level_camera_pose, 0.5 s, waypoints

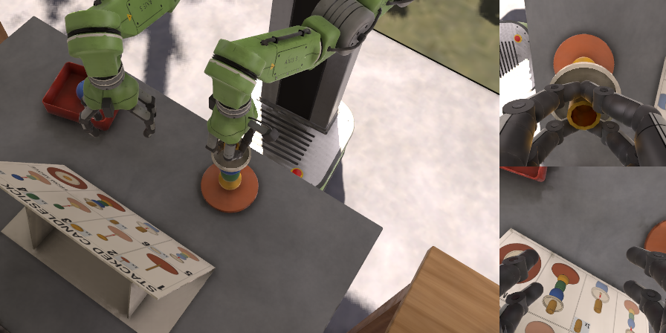R -201 872 535, 0 100 0, 100 0 2, 82, tips 18 -49 147, 18 49 147, -18 49 146, -18 -49 146. L 14 890 500, 0 100 1, -57 1 -82, 0, tips 20 3 144, 18 -6 146, -18 -7 145, -18 8 145. Base. Camera 1073, 5 89 46, 100 -5 0
R450718384500600500600500502082t500500500i500500500m500500500r500500500 L503723375500600501443501418000t500500500i500500500m500500500r500500500 B500500500

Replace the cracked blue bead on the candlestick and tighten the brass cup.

Rt500499500 L503722375500600500403500476000t498497499i500510496m500508497r500491496
